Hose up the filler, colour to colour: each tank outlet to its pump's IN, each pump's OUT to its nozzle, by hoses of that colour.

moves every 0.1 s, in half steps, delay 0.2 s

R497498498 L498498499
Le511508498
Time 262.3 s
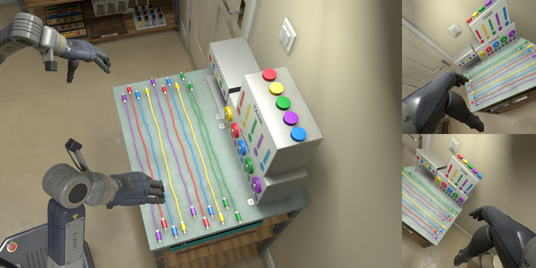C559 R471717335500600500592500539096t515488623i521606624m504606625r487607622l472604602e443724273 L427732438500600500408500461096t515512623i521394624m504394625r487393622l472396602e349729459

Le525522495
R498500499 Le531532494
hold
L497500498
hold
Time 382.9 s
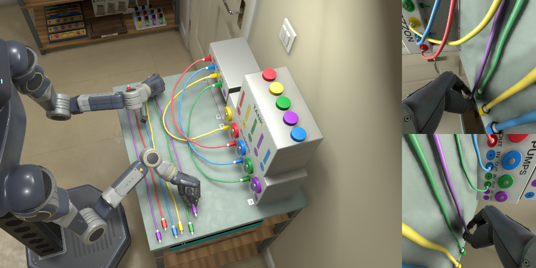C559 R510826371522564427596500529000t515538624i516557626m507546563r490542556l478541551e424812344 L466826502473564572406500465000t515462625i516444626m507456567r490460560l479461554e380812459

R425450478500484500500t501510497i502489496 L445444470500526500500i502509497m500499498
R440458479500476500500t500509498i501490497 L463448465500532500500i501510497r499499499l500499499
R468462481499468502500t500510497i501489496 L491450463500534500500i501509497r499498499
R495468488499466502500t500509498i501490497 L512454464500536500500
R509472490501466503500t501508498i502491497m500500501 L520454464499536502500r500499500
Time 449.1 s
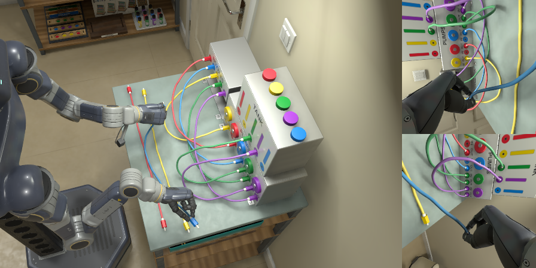C559 R508795349547567442578501563000t515537625i516556625m507545563r490543556l479542551e417813338 L479801449519566573403499526000t515463625i516443627m506455564r490458557l478458552e395809458

R521478494500466500500 L552484443498536499500t502481493i504520492
R522482497501466498500 L551494453498536499500t502480493i504521492
R522486497501466498500 L551508464497536501500
R522486497500468500500t501515495i502487495 L554520469497536501500
R522486497500468500500t501513496i501488496 L555526473497536501500
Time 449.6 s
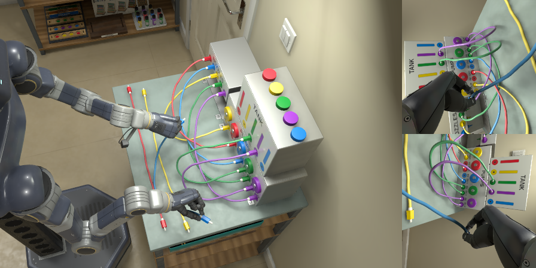C559 R516788348563567460554500584000t515537625i517556625m507545563r490543556l479542551e425811334 L495796432542567562418499557000t516461625i523445627m506455563r490457556l478458551e408803461

R523484495502466501500t500508498i500493498 L553528477497536501500
R523484495502466501500t500509497m500500501 L553528477497536501500
R522484497500466500500t501510497i502491497l500500501 L554528475497536501500e524476522
R522486497500466500500i502492497r499500501 L558530476497536501500
R525484495500468500500i501492497 L559534479497536501500
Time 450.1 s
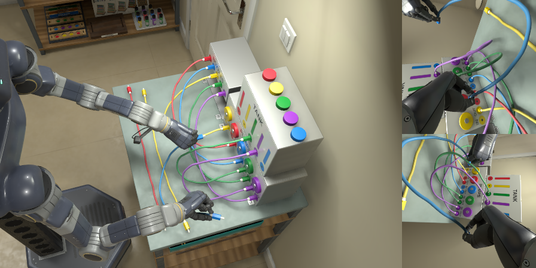C559 R523784347572567482525500597000t515536625i516556626m507545563r490543556l479542551e435806328 L511803423558569543441499581000t515461625i523445627m506455563r490457556l478458551e412799464

R525484495500468500500m500499501 L558542483498530499500
R522484497500466500500 L558548489498522499500
R520486496500470500500 L554548494498514499500
R518486495501474498500 L551542499499508497500
R513488498501480498500 L542528505
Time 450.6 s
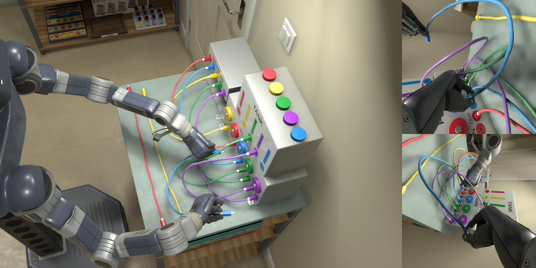C559 R530781347574567505493500600000t515537625i516556626m507544564r489543557l478542552e446799321 L528813416567570524467499594000t514460625i523445627m506455563r490457556l478458551e422790466

R509492499500486500500 L533514508500502500500
R504494501500492500500 L517504507t502484494i497517493
Lt502489496i496512495
Lt502490497i496511496
Lt503490497m500500501l500500501
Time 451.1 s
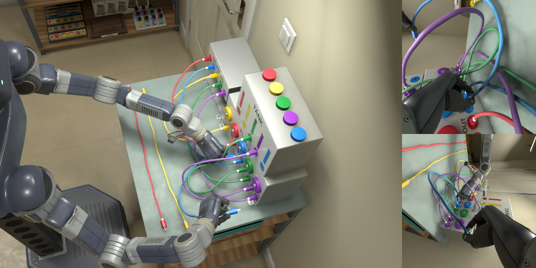C559 R534778347572567518476500597000t515537625i516556626m507544564r489543557l478542552e452793318 L539820416568570521471500596000t514461625i522444627m506455563r490457556l478458551e428785463

L497500501r500501501
hold
hold
hold
hold
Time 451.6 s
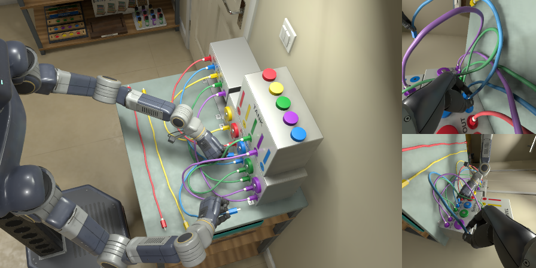C559 R534778347572567518476500597000t515537625i516556626m507544564r489543557l478542552e452793318 L539820416568570521471500596000t511461625i516443627m506455564r490458557l478458552e428785463

hold
R495500503 L495498503
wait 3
L497498510
L496500518
L497500516
L501498509
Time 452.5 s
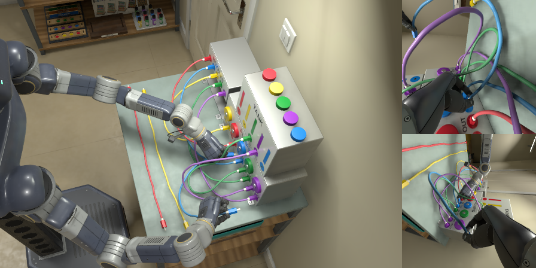C559 R534779347572567518476500597000t515537625i516556626m507544564r489543557l478542552e452793318 L539820417568570521471500596000t511461625i516443627m506455564r490458557l478458552e428785463

L507498504
L510498503
L513498506
L515496507
L509496505
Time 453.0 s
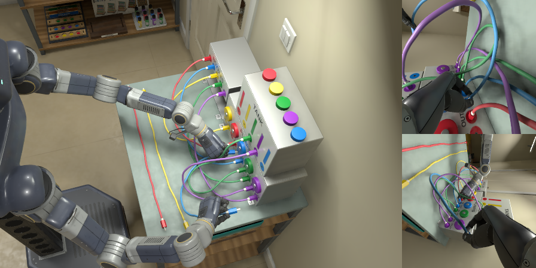C559 R534779347572567518476500597000t515537625i516556626m507544564r489543557l478542552e452793318 L541820420568570521471500596000t511461625i516443627m506455564r490458557l478458552e429784463

Lt505488496i502513495l501500500
Lt505486496i502515495r499500499
Lt505484495i502516494m500500499r499499499
R499498502 Lt505480493i502521492
L510496503t506471487i504529486m500501500
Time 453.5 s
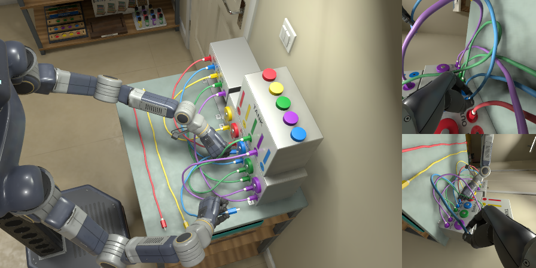C559 R534779347572567518476500597000t515537625i516556626m507544564r489543557l478542552e452793318 L542820420568571521471500596000t512462625i517444627m506455564r490458557l478459552e430783462

L516494503t506466484i504534482m500500501
L520494504i502533482m500499500
L524494510m500499499l500500499
L527496513
L531494514
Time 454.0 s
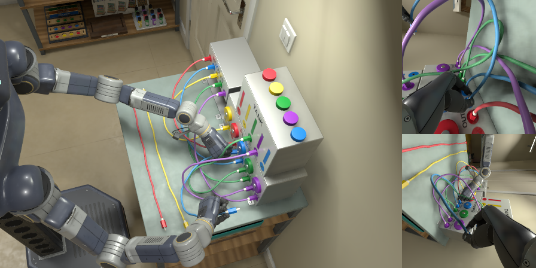C559 R533778347572567518476500597000t515537625i516556626m507544564r489543557l478542552e452793318 L543820419567571520471500596000t512461625i517445626m506455564r490457556l478459552e432782461

L531494516
hold
hold
hold
hold
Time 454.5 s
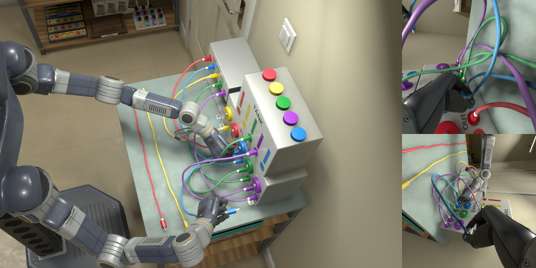C559 R533778346572567518476500597000t515537625i516556626m507544564r489543557l478542552e452793318 L545820419567572520472500596000t514461625i517445627m506455563r490457556l478459551e433780459

hold
hold
L512496514
L503496509
L497498503t503476489i503525488m500501503r500501501l500501501
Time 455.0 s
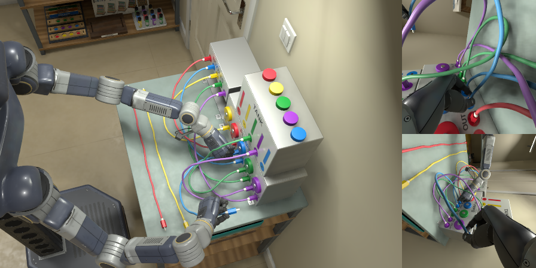C559 R533778346572567518476500597000t515537625i516556626m507544564r489543557l478542552e452793318 L545820419567572520472500596000t515461625i517444627m506455563r490457556l478459551e434780459

L494498500t501494497i500507496m500502507r500501504l501502505
L492498499t501507499i499494498m500500508r501504507l501503506
Lt501509500i498492499m500501508r500502507l501501506
Lt502510500i499493499m500501504r500501505
L492494499t500505500m500500503r500500502l500499503
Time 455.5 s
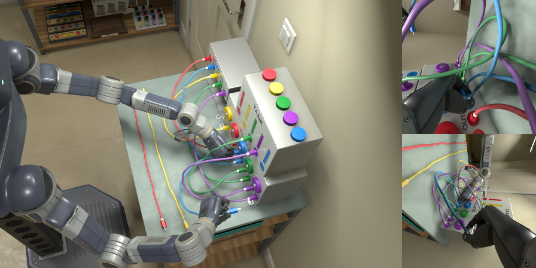C559 R535779347572567518476500597000t515537625i516556626m507544564r489543557l478542552e452793319 L545820419568570521471500596000t514462624i516443626m506456568r490458559l478460554e432782460

L487484500501500498500t500501500i500499500r500500502l500500502e498498512
R499498504 L477470499499498496500m500500501
R498488512 L456460501499494489500
R497476522 L434458504499490483500
R497460537500498500500 L420460508500486475500
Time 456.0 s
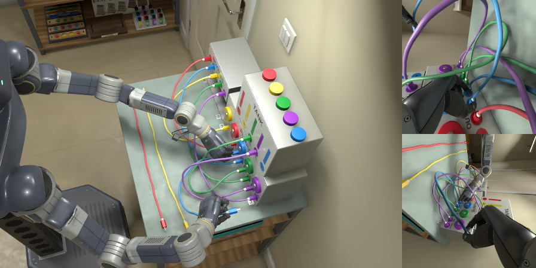C559 R534779347572567518476500597000t515537625i516556626m507544564r489543557l478542552e452793318 L542817418569569521470500595010t515471624i516435625m506456574r490460566l478461560e430783463

R499450550 L415458511499482470500
R501448563499498502500 L419446512498482472500
R503456576499498504500 L425432512498486479500
R506478586498502506500 L440418510500492494500
R513502586498504506500 L457406511501500509500
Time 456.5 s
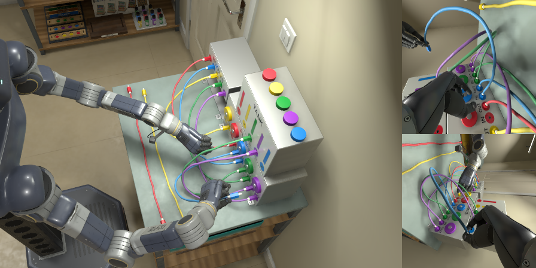C559 R534768358571567519475500597000t515537625i516556626m507544564r489543557l478542552e458788321 L522804420579553531459509591009t515470624i516436625m506457574r490460566l478461560e408800466

R527522567498500506500 L470396514503506518500
R540534546499494504500 L478396516505512523500
R543536529500492500500t501510497i502491497 L499408523507514519500
R543530518501494498500t501512496i502489496m500501499 L518422529507512511500
R536518512t501514496i502488496r500500499 L524444529506510502500
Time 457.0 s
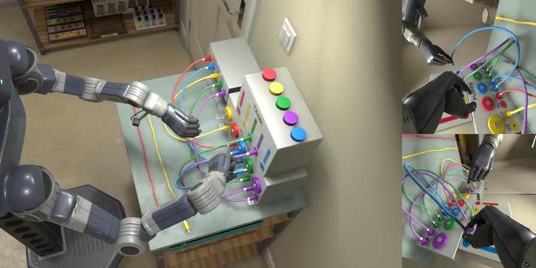C559 R541770377567572518474500597000t515537625i516556626m507544564r489543557l478542552e464784329 L511779424576558531459505591009t515470624i516436625m506457574r490460566l478461560e415794471

R529506509500498500500t501509497i501492497 L521464521503506497500
R513500504 L511484512
R501498503 L501494504
Rm500499501r500500501
hold
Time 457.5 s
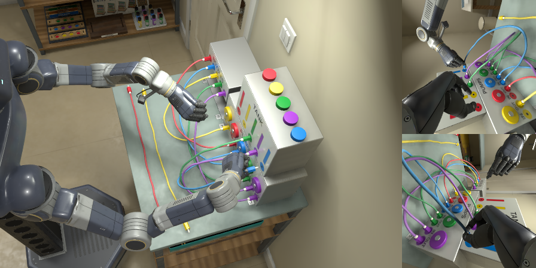C559 R550775381567572520471500596000t515537625i516557626m507545563r490543556l478542552e467780331 L516766430576559527466500594009t515470624i516436625m506457574r490460566l478461560e423782476

hold
hold
hold
R506498500
R512498502
R513498504
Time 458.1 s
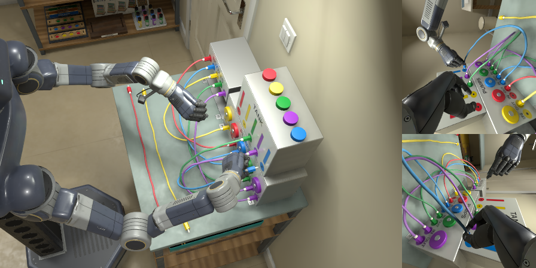C559 R550775381567572520471500596000t515537625i516557625m507544564r490543557l478542552e467780331 L516766430576559528466500594009t515470624i516436625m506457574r490460566l478461560e423782477

R513498504
R513498504
R513498506
R511498506t500510497i501491497
R508498502t500512497i501489497m500501499r500500499
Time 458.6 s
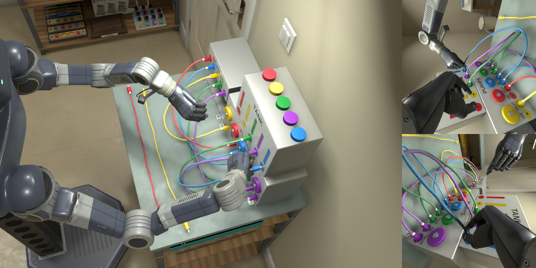C559 R554775382566572520470500596000t515537625i516556625m507544564r490543557l478542552e469777332 L516766430576559528466500594009t515470624i516436625m506457574r490460566l478461560e423782476

Rt501513496i502488496
Rt501515495i502486495l500500499
Rt501517494i502485494r500501499
Rt501518493i502483493m500500499
hold
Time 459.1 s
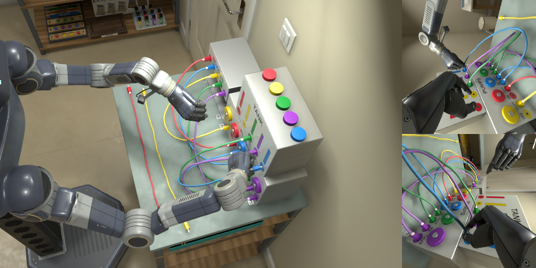C559 R555775382566572520470500596000t515537625i516556626m507545563r490542557l478542551e469776333 L516766430576559528466500594009t515470624i516436625m506457574r490460566l478461560e423782476

hold
Ri503484494
hold
hold
hold
hold
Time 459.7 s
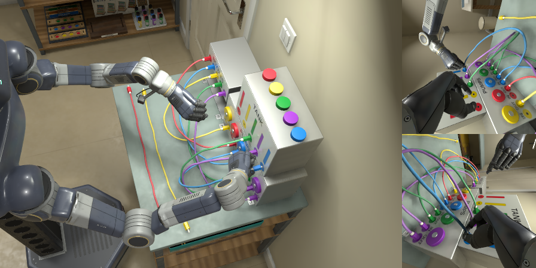C559 R555775382566572521470500595000t515537625i517556626m507545563r490543556l478542551e470776333 L516766430576559528466500594009t515470624i516436625m506457574r490460566l478461560e423782476

R510500501
R516500503t502526489i504476489m500500501
R522498505t503532485i505471484
R528500505i505470484
R532502506t503532485m500500499
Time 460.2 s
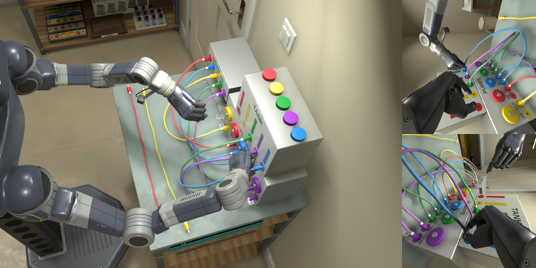C559 R556775382566572521470500595000t516537625i517555625m507545563r490543556l478542551e470776333 L516766430576559528466500594009t515470624i516436625m506457574r490460566l478461560e423782476

R536502505
hold
R529502503
hold
hold
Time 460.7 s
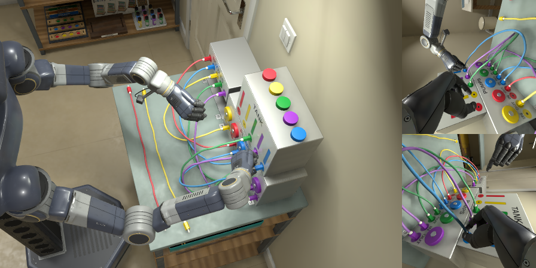C559 R557775383565573521470500595000t517538624i518555625m507545562r490543556l478542551e471773334 L515765430576559528466500594009t515470624i516436625m506457574r490460566l478461560e423782476

R518502502 L500508506500496500500
R508500501i504471484 L492512512500492500500
R500500500t501523490i503479490m500499503r500499502l500499501 L482516517497486501500
R492498499t499506497i500495497m499498507r500499503l501499503 L472516521496484499500
R492498499t499494500i499507500r500498508l501497506 L463518524496480499500
Rt499492500i499508500r500498507l501498507 L457518528494476498500
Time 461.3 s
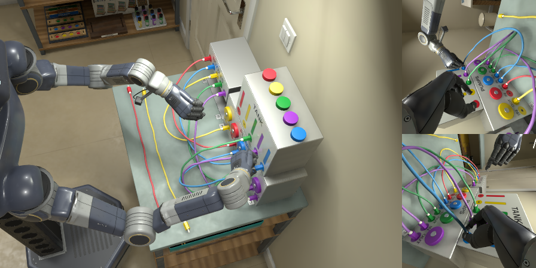C559 R557775383566572520470500595000t516538624i517555625m507545563r490543556l478542551e471775334 L513768432574559532460501592009t515470624i516436625m506457574r490460566l478461560e421785477

Rt499492500i498509500m500500502 L455518530493474496500
R492494499i499504500m500500502r500499503 L455518528491474495500t500499500i500502500
R488482498t500499500m500500502 L458518526490474497500t500493498i500506498m500500499r500500499l501500499
R477470493m500500502r500500501 L460518527490474497500t500499500i500501500m499500500r500499500l501500500
R454462487501506498500m500500502 L460520527491476495500t501491498i501507498m500500499r500500499l500500499
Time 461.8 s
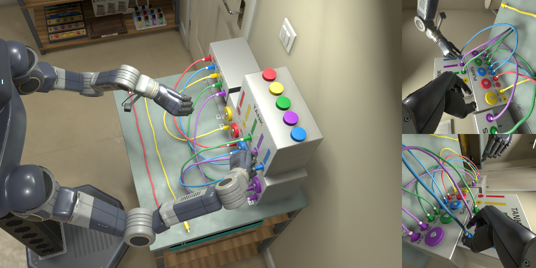C559 R556775383567572520471500596010t515529624i515564625m506543570r490540565l479539559e470776333 L503773440568559543441508581009t515470624i516436625m506457574r490460566l478461560e410795474

R430462482501510496500t500501500m500500502 L460520527489476494500t502483494i503516494m500500497r500500497l500500498
R411466476502514494500m500500502 L460518527489474494500t499503501i499498501m500500501r500500501l500500501
R402472473502516494500e461546477 L462518526491474495500t499509503m500500501r500500501l500500501
R398484472501522496500 L462518528491474495500t499510503
R401496475499528496500t500501500i500498500 L462520528491474495500
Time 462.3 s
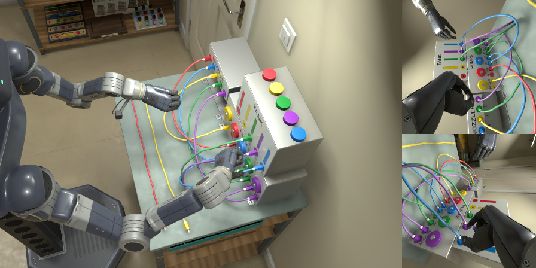C559 R544766379569570517476500597009t515529624i515564625m506543573r490540566l479539559e465783330 L493778447560561551426517565000t516458621i517447622m506457572r490460564l479461558e398805467

R416516482499532497500t501507498i501494498m500501500r500500499 L459520529490474497500
R433530487500536500500t500501500i500499500r500500501 L459520531492474498500
R444540491500536500500t501508498i501493498m500500499r500500499 L456522534494474498500
R450544492498536499500t502517494i503484494m500500497r500500497l500501498 L454524534494474500500
R454544494498538499500t500497501i500502501m500500501r500500501l500500501 L451524535495472503500
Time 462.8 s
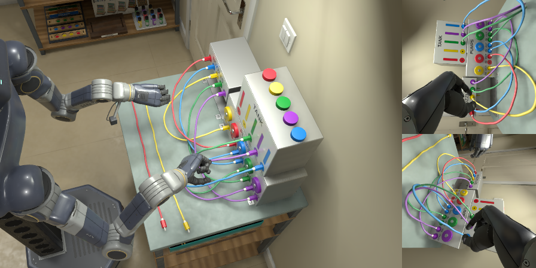C559 R518767371575567497505500600004t515534623i516561624m506544574r490540566l479539559e451797328 L481784456547564560413526541006t515469625i515438625m506457574r490460566l478461560e384812457

R454542494500538500500r500500501 L451524537496472505500
R454544492500538500500i498509503r500500502 L451526537498474506500
R454544492498538499500 L448528538501474509500
R454544492498538499500 L448528538503476511500
R455544490498538499500 L448526538502476513500
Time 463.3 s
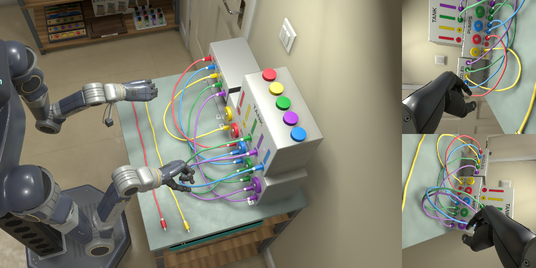C559 R506778368570566473536500593004t516533624i516561625m506544574r490540566l478539560e433808333 L469791465531568566405525519006t515469625i515438625m506457574r490460566l478461560e372814445

R455544490498538499500 L450526539504476514500
R457542490498536499500 L450528539504478514500
R457542490499536497500 L450528539504478514500
R456544488499538497500 L450528539504478514500
R456544488498538499500 L459536535504478514500
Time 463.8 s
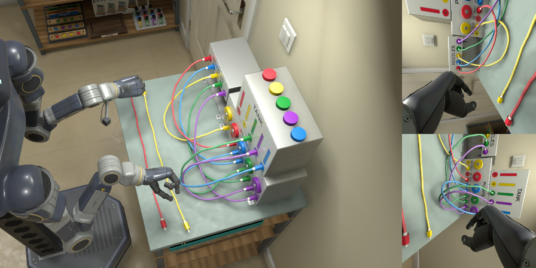C559 R492791365555566448569501573007t515531624i515562625m506544575r490540566l478539560e413814337 L453799477505568573401513495006t515469625i515438625m506457574r490460566l478461560e364813436

R459546489498538499500 L469546532503478511500
R470556490498536499500 L484552524501482509500
R482566490498534499500 L496556518502484507500
R499572491500528500500 L504554514503486505500
R511572493500522500500 L507548511501490503500
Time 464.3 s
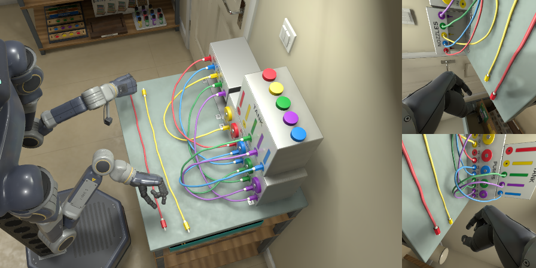C559 R481805362534564432589500545007t515531624i515562625m506544575r490540566l478539560e399814337 L442810487483566574403502476006t515469625i515438625m506457574r490460566l478461560e359812430

R513560494500516500500 L506538508500492500500
R510542495500510500500 L503526505500494500500
R505522497 L501512503
hold
hold
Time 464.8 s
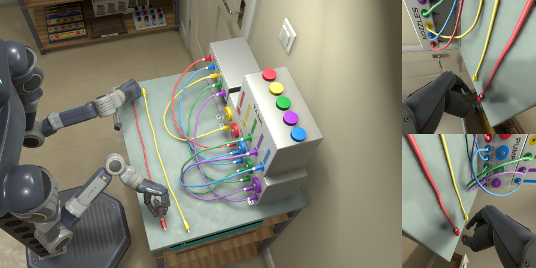C559 R482822360520564426596500527007t515531624i515562625m506544575r490540566l478539560e397814337 L444822490474564572406500466006t515469625i515438625m506457574r490460566l478461560e360812431

hold
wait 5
L499498497
hold
L501500498
hold
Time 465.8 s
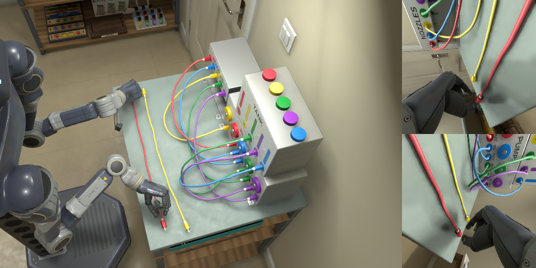C559 R483823360520564426596500527007t515531624i515562625m506544575r490540566l478539560e397814337 L444823490474564572406500466006t515469625i515438625m506457574r490460566l478461560e360812431

hold
R501508496 L497508501e500498487
R502516494 L497516503
R502522492 L496522505
R502524492 L496524507
